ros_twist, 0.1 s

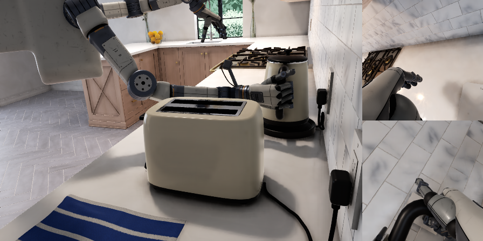R 584 -487 180, 96 -22 16, -23 -97 0, 0, tips 65 95 79, 22 35 66, 5 37 57, -12 37 59, -30 50 70. L 637 88 278, 3 -1 -100, -100 -1 -3, 96, tips 15 12 123, 21 -106 124, 4 -106 125, -13 -107 122, -28 -104 102. Camera -27 -1101 383, 34 87 -34, 92 -39 -8

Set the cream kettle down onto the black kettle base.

right_twist: {linear: {x: 0.009, y: -0.018, z: -0.003}, angular: {x: 0.00, y: 0.00, z: 0.00}}
right_gripper: {position: 0.000}
right_thumb: {thumb_x: 0.000, thumb_y: 0.000, thumb_z: 0.000}
right_index: {index_x: 0.000, index_y: 0.000, index_z: 0.000}
right_middle: {middle_x: 0.000, middle_y: 0.000, middle_z: 0.000}
right_ring: {ring_x: 0.000, ring_y: 0.000, ring_z: 0.000}
right_little: {little_x: 0.000, little_y: 0.000, little_z: 0.000}
left_twist: {linear: {x: 0.000, y: 0.000, z: 0.000}, angular: {x: 0.00, y: 0.00, z: 0.00}}
left_gripper: {position: 0.096}
left_thumb: {thumb_x: 0.000, thumb_y: 0.000, thumb_z: 0.000}
left_index: {index_x: 0.000, index_y: 0.000, index_z: 0.000}
left_middle: {middle_x: 0.000, middle_y: 0.000, middle_z: 0.000}
left_ring: {ring_x: 0.000, ring_y: 0.000, ring_z: 0.000}
left_little: {little_x: 0.000, little_y: 0.000, little_z: 0.000}
